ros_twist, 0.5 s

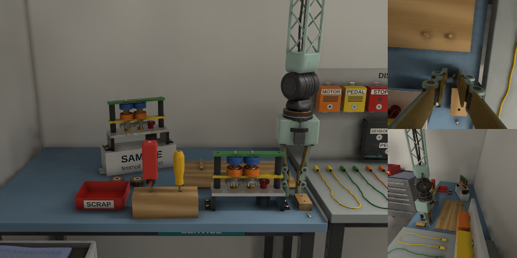R 660 -26 1, 0 0 -100, -55 -83 0, 23. Camera -236 840 563, 84 -47 -29, -49 -87 0

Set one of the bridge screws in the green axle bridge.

twist: {linear: {x: 0.000, y: -0.001, z: -0.010}, angular: {x: 0.00, y: 0.01, z: 0.00}}
gripper: {position: 0.013}
